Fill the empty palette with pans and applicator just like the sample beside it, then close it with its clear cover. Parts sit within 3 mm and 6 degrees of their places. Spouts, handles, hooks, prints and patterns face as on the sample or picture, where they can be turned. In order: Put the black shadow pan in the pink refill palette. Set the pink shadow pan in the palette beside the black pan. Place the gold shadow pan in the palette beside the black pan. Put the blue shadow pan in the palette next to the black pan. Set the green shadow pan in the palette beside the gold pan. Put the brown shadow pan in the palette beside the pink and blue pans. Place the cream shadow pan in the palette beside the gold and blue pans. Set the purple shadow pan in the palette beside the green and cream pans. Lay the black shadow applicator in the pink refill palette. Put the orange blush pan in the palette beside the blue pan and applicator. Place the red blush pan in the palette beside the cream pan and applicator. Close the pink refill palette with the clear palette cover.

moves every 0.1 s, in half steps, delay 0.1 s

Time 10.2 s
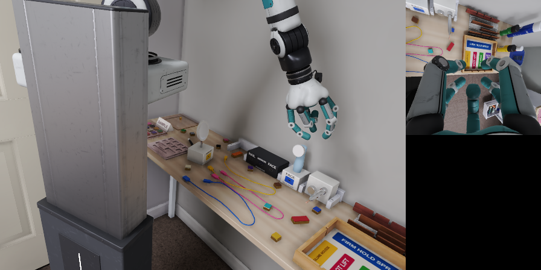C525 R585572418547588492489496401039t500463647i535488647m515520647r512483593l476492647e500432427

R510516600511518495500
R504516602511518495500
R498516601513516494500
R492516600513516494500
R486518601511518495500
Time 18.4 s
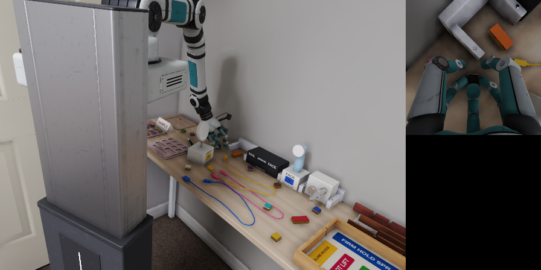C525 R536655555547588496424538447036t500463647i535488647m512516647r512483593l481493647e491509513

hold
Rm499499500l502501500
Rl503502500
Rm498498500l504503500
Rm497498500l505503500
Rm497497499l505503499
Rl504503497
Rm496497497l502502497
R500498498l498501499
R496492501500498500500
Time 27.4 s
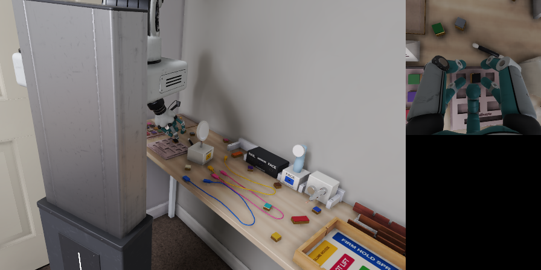C525 R480647560543587525488533406039t500463647i535488647m514520647r512483593l476492646e455496517

R483500524503498521500
R487506518502498516500
R492510511503498510500
R495508503501500506500
R498504500
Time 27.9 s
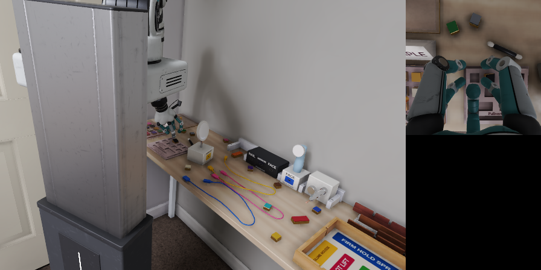C525 R476649565531591527485533407039t500463647i535488647m514520647r512483593l476492646e458494517

hold
hold
hold
R503500494
R505502493
R507502491
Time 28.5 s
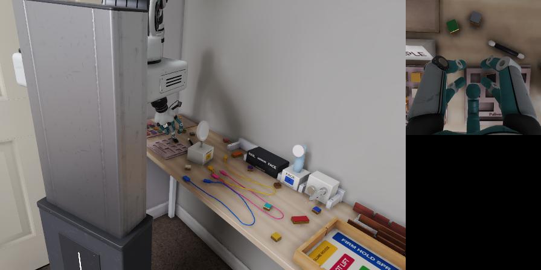C525 R476650565530591527484533407039t500463647i535488647m514520647r512483593l476492646e458495517

R507500491
R505500491
R505500493
R505500493
R507500493m502503501
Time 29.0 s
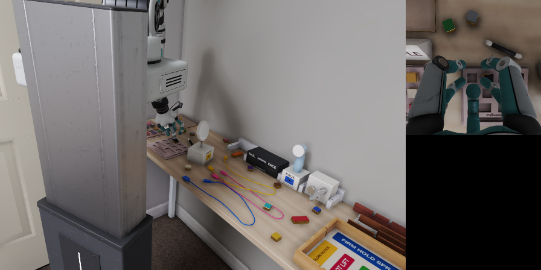C525 R478650564530591527484533407037t500463647i535488647m513518646r512483593l476492646e459495517

R507500493m503505503
R505502493m505507504
R505500493m506509504
R505498491m508511505
R505492493m509513505
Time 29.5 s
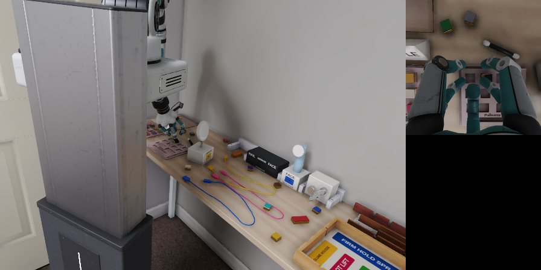C525 R479650563530591527484533407037t500463647i535488647m513517646r512483593l476492646e460495517

R505488491m509514505
R519486476
R531488462m503507501
R524494469m499504500
Rm497502500
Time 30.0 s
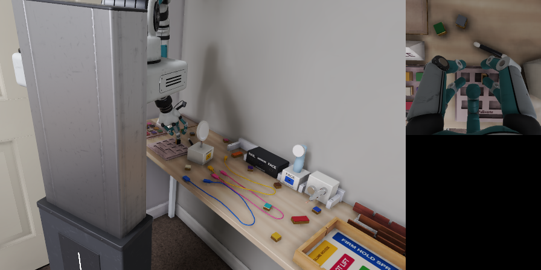C525 R483647558530591527484533407042t500463647i535488647m518523648r512483593l476492646e463491516

Rm493498499
Rm491495498
Rm491494498
Rm495495499
Rm502499500
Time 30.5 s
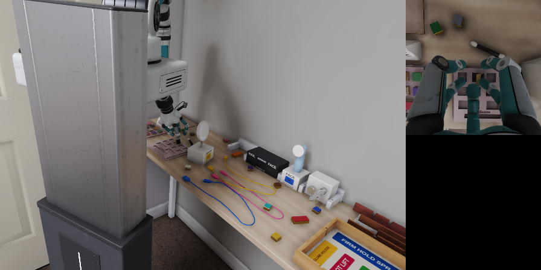C525 R483647557530591527484532407036t500463647i535488647m508518645r512483593l476492646e464491516

Rm505502501
Rm506503501
hold
hold
hold
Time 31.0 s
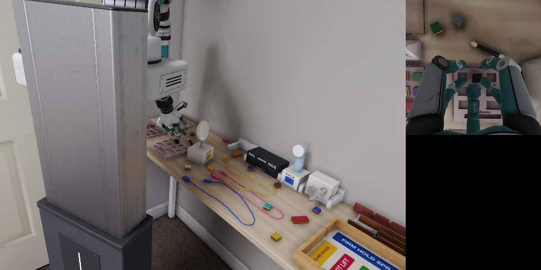C525 R483647557530591527484533407038t500463647i535488647m514519646r512483593l476492646e464491516

Rm501501500
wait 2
R503490496
R503482496
R500486498
R500494498
hold
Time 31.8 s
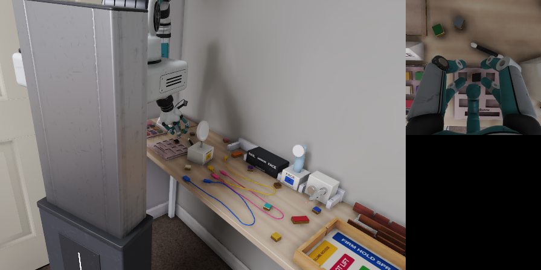C525 R483645557530591527484533407039t500463647i535488647m515520646r512483593l476492646e464489515

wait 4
R505508493
R510520489
R509528491
R505528495
R503522494
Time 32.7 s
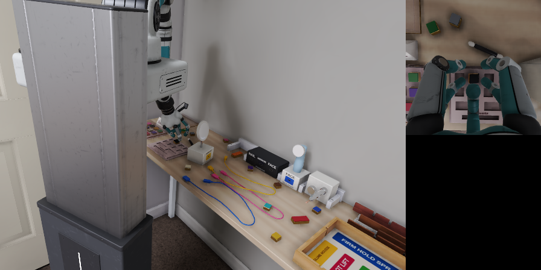C525 R485649556530591527484533407039t500463647i535488647m515520646r512483593l476492646e465492516

R503514496
R505506495
R505502493
R505498491
R505498491
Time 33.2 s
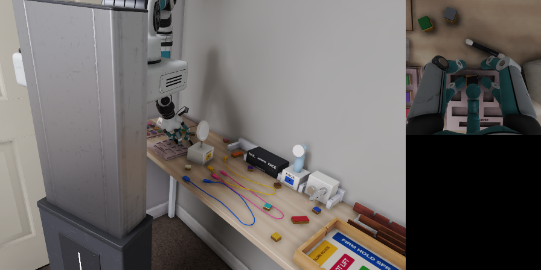C525 R486653556530591527484533407039t500463647i535488647m515520646r512483593l476492646e466496517

R505498493
hold
R503498496l501501500
hold
R498498500l502502500
R496498501l503503500
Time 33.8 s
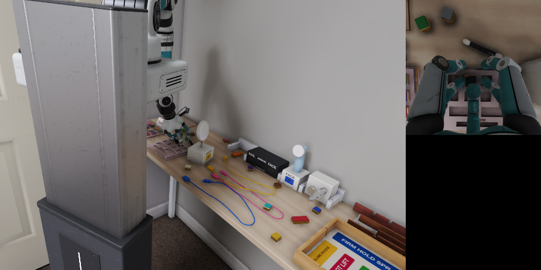C525 R486653554530591527484533407039t500463647i535488647m515520646r512483593l476492647e466496517

R495498503l503503500
R495496505
Rl500500499
Rl499499500
R501498496l498498500
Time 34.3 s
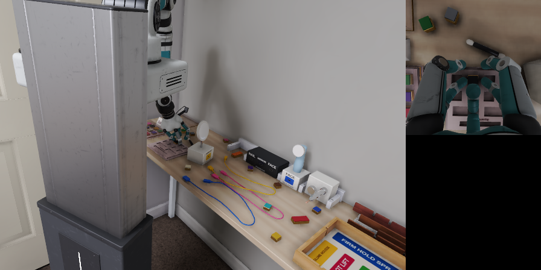C525 R485653556530591527484533407039t500463647i535488647m515520646r512483593l479495647e465496517

hold
hold
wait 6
R500490498
R504482499
R516478502502502498500
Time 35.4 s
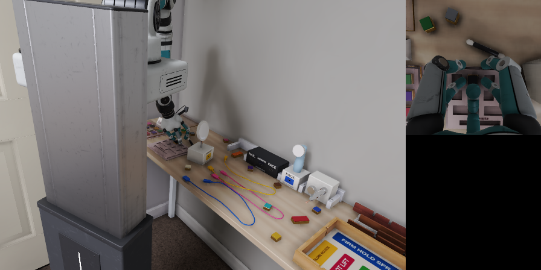C525 R485651556530591527484533407039t500463647i535488647m515520646r512483593l477493647e465495517

R535482507505508497500
R564482517507514493500
R589482526510520489500
R603484530510524487500
R603486530508524485500
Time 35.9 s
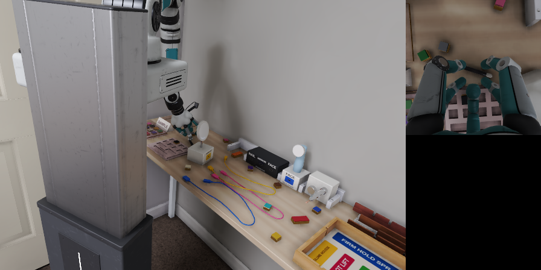C525 R501647561539588528476539411039t500463647i535488647m515520646r512483593l477493647e472493516

R603486530508522485500
R603488530508522485500
R603492530508524485500
R601496528506524485500
R589500526506520487500
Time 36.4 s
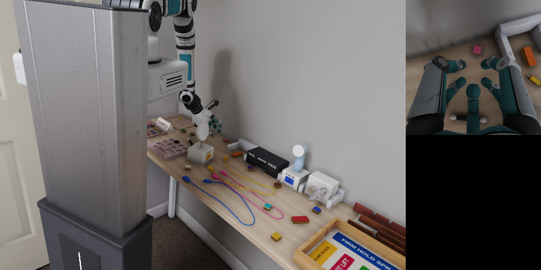C525 R529644570556580523463549421039t500463647i535488647m515520646r512483593l477493647e483500515

R574504522506516489500
R549506513503512490500
R527506506
R512506502500502498500
R504502501
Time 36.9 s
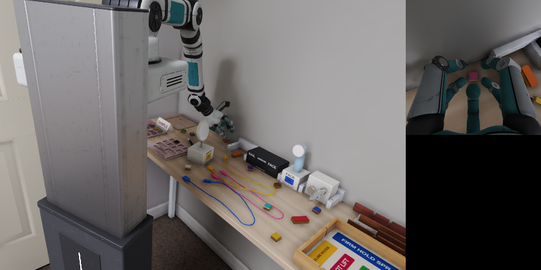C525 R544646574564575518458554427039t500463647i535488647m515520646r512483593l477493647e488510514

R500502498
hold
hold
hold
Rt500510500i492503500
hold
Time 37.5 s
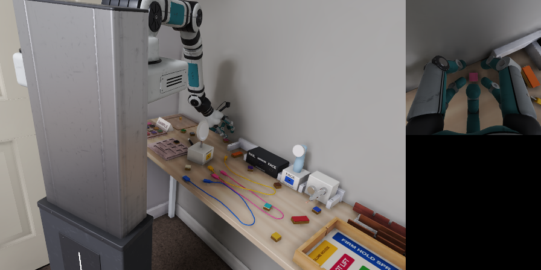C525 R544647574564575518458554427039t500463647i535488647m515520646r512483593l477493647e488512514

Ri491503500
hold
hold
hold
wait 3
R504508499
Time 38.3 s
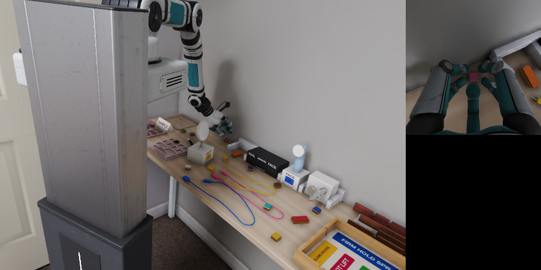C525 R544647574564575518458554427032t500473647i525492647m515520646r512483593l477493647e488512514

R506520499502498500500
R508528497502496500500
R506528497
R504522499
R500516498
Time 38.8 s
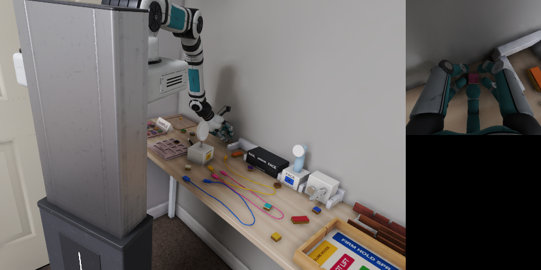C525 R546653574564574520459554426032t500473647i525492647m515520646r512483593l477493647e489517513

hold
hold
hold
Rm496495500l506502500
hold
Rl505501500
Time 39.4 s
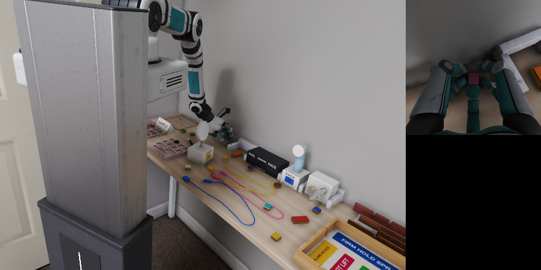C525 R546654574564574520459554426032t500473647i525492647m514519646r512483593l478493647e489520513

hold
Rm499498500
Rm498498500l502501499
Rm498497500
Rl503502498
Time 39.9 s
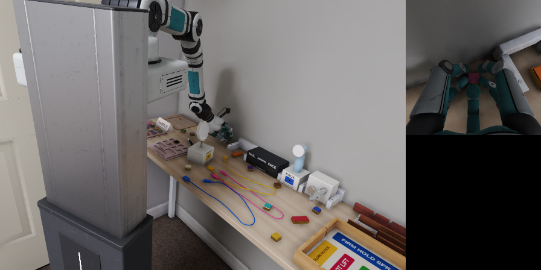C525 R546654575564574520459554426028t500473647i525492647m511515647r512483593l482494647e489520513

Rm497497499l504502498
Rm497497498l504503498
Rm497498497l504503498
Rm498500498
Rm499502498
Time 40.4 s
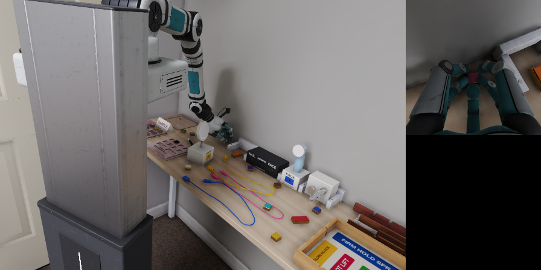C525 R546654575564574520459554426028t500473647i525492647m511514647r512483593l482494647e489520513

R497492495
R489486494500498500500
R469480492498494498500
R447478487498492498500m498495501l498498501
R426478482498488500500m498493500l497497502
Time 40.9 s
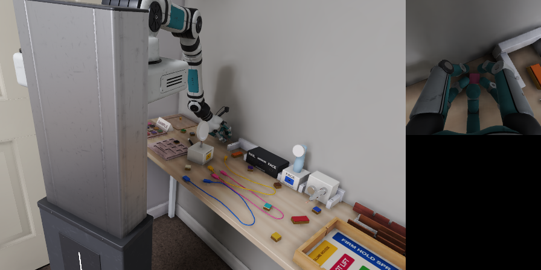C525 R543652574564574521461554425030t500473647i525492647m512518646r512483593l484495646e488516514

R414478480498486500500m498493500l496496502
R408480479496486499500m497493498
R406484479496486499500m497496498l500501500
R406488479498486500500m497500498l503504498
R406490479498486498500m499506499l506506496
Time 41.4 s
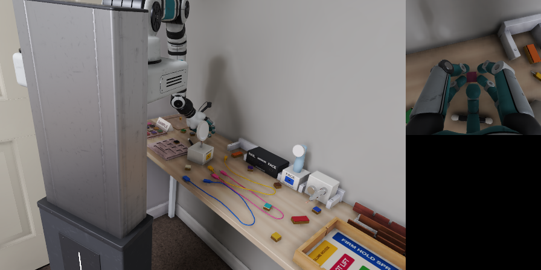C525 R519647569561574527471552420025t500473647i525492647m510510647r512483593l479491648e475505517

R406492479498486498500m500509500l510508494
R406494479496484499500m500509500l511507493
R406498477496484499500m501506500l511505494
R410502480498486500500m500500499l508502497
R418508481498488500500m498491498l502498501
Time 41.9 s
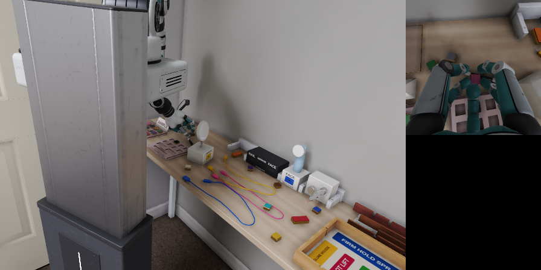C525 R493646565558574533484551415033t500473647i525492647m512523647r512483593l487498643e458501518

R431510485498490500500
R453514488498492500500
R473516492
R489512494500498500500
hold
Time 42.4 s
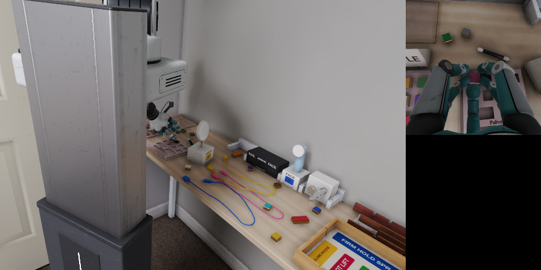C525 R477649562556574537491550414030t500473647i525492647m513517647r512483593l487495646e446503517

R500500498
hold
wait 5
R500500500498496498500
R498502500495492493500
R498504500493492493500
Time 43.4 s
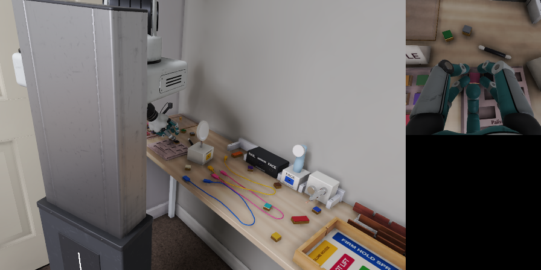C525 R477650562556574537493549413030t500473647i525492647m513517647r512483593l487494646e445504517

R498506500495494495500
R500506500495494495500
R500504500497494495500
hold
R500500498
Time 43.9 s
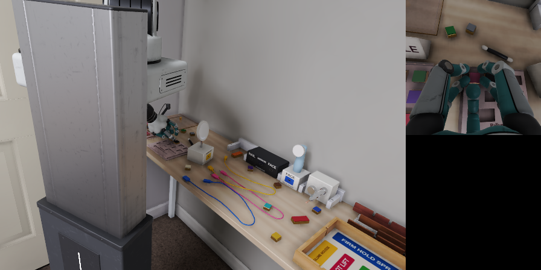C525 R476652562558573537501545411030t500473647i525492647m513517647r512483593l487494646e444507517

R500498498500500500500
hold
hold
hold
Rt500490500i508497500m502503500l493498500
Rm503505500
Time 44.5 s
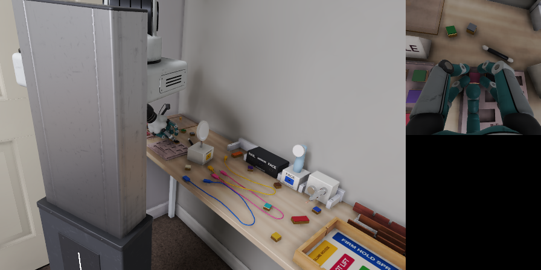C525 R476652562558573537501545410030t500473647i525492647m513517647r512483593l487494646e444507517

Ri508497500m504506500l493498500
Rm502502500l493498500
Ri503499500m499500500l497500501
Rm498498500l499500501
Rl501501501
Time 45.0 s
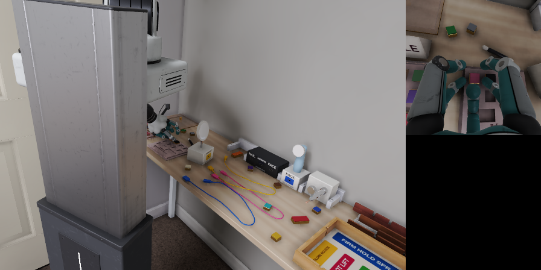C525 R476652562558573537501545410040t500463647i534489647m516521647r512483593l478492646e444507517

hold
hold
R501490496
R503480496
R504470499
R512464500
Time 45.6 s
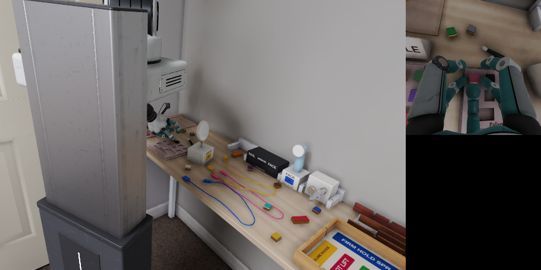C525 R476650562558573537501545411038t500463647i535488647m514519647r512483593l478493647e444505517

R536444501497502504500
R561426500497502506500
R579420501497502508500
R587426498495502505500
R589432496495504505500
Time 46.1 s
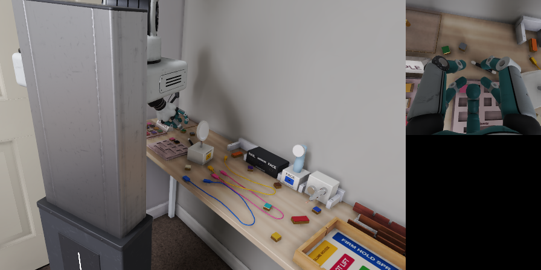C525 R488635563555576535499543410038t500463647i535488647m514519647r512483593l478493647e455489515

R590438492497504508500
R593446487497502508500
R596454481497502506500
R594462475499504506500
R591466466499504506500
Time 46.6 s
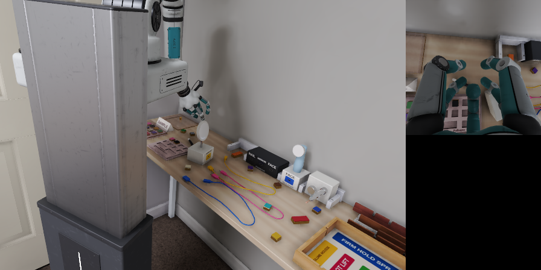C525 R512620561551580531494540408038t500463647i535488647m514519647r512483593l478493647e475473509

R588472460499504506500
R585480451499504508500
R582484445499504506500
R579486438499502506500
R572490431499502506500
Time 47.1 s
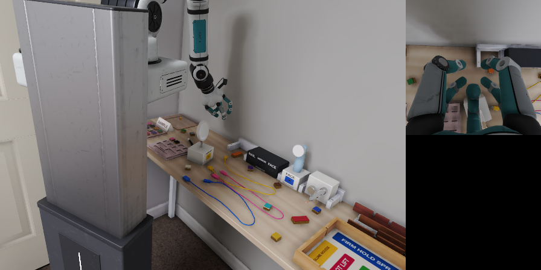C525 R536614550547583529489538408038t500463647i535488647m514519647r512483593l478493647e492466499

R567492424499502506500
R562494420499504506500
R558496417499504506500
R552496416499502504500
R546498413497502504500
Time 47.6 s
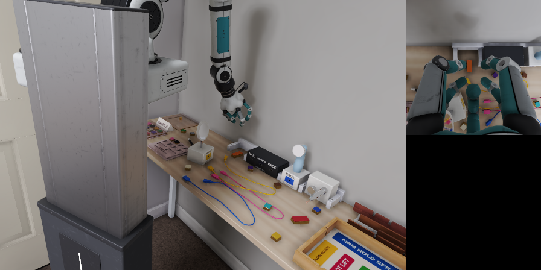C525 R553612530543586527484537408038t500463647i535488647m514519647r512483593l478493647e506461487

R542498413497502504500
R540500413499502506500
R538500412499502506500
R535500410499502504500
R532500412499502504500
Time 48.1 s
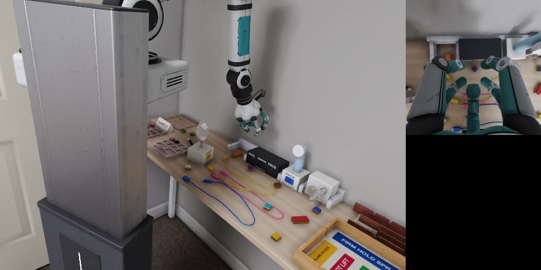C525 R565612506539589526481535408038t500463647i535488647m514519647r512483593l478493647e518459473

R530500413499502504500
R526500413497502504500
R524500412497502504500
R522502412499502504500
R522502412499502504500
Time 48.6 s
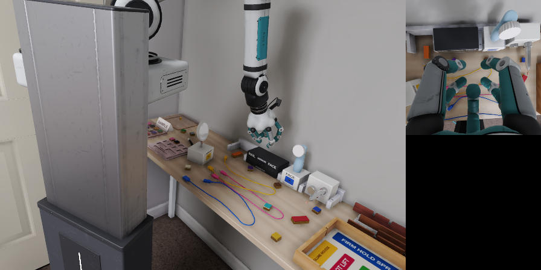C525 R572613483536590524478533408038t500463647i535488647m514519647r512483593l478493647e526458457

R518504412499502504500
R516504411497502504500
R513506409497502504500
R507508408
R500516409500502502500
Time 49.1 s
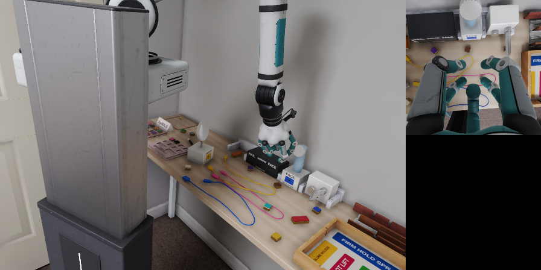C525 R577614459532592523476532408038t500463647i535488647m514519647r512483593l478493647e531459440

R494522408
R490532410500502502500
R486540411
R486548413500500500500
R488552414500500498500
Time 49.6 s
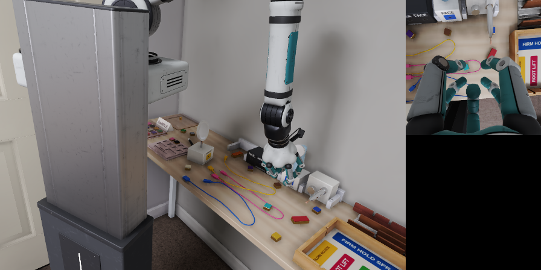C525 R576622435531592523474532409038t500463647i535488647m514519647r512483593l478493647e536465422

R487560415
R489566420500500498500
R493564434
R495558451500500498500
R496546471
